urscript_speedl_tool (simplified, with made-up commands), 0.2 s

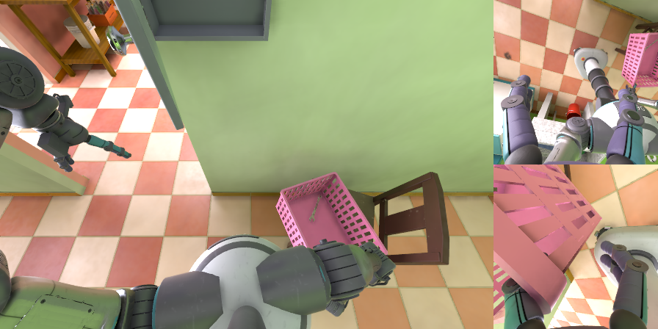R 306 953 -15, 16 93 33, -35 37 -86, 52, tips 0 -34 96, 8 30 97, -8 30 97. L -272 309 185, 0 100 0, 98 0 21, 83, tips 0 50 96, 8 -49 97, -8 -49 97. Camera 1591, 0 87 49, 100 0 0

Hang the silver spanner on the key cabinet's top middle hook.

right: speedl(in_tool([0.000, 0.000, 0.000, 0.00, 0.00, 0.00]), a=5)
right: rq_move(103)
right: set_thumb([0.000, 0.007, 0.000])
right: set_index([0.000, 0.000, 0.000])
right: set_middle([0.000, 0.000, 0.000])
left: speedl(in_tool([0.000, 0.000, 0.000, 0.00, 0.00, 0.00]), a=5)
left: rq_move(0)
left: set_thumb([0.000, 0.000, 0.000])
left: set_index([0.000, 0.000, 0.000])
left: set_middle([0.000, 0.000, 0.000])
